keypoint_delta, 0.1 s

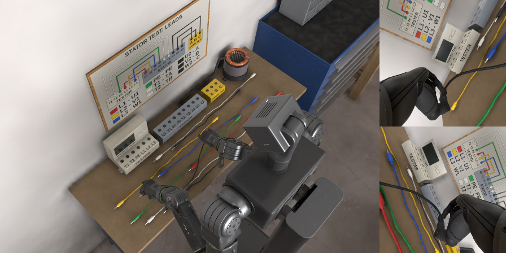R 77 1430 819, -7 87 50, -84 -32 43, 3, tips 15 27 91, 15 47 92, 5 38 53, -8 36 47, -18 35 42. L -170 1430 573, -48 88 -2, 57 30 -77, 2, tips 13 -29 90, 15 -48 92, 5 -38 53, -9 -37 47, -18 -35 43. Base. Camera 2383, 0 85 53, 100 -1 0

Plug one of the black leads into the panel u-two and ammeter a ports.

R529467514463503487473502485t502514491i503487491m500500500r500500500l501499501 L533469506508502547513500538t503487493i503514491m500500500r500501499l500500500
